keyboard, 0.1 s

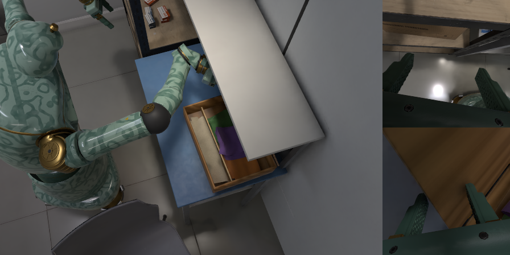R 169 953 595, 93 20 -31, -35 24 -90, 55. L -356 1076 990, 47 88 2, 13 -4 -99, 90. Base. Camera 1144, 0 92 40, 100 0 0

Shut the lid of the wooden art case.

R> a5 r1 i2 x1
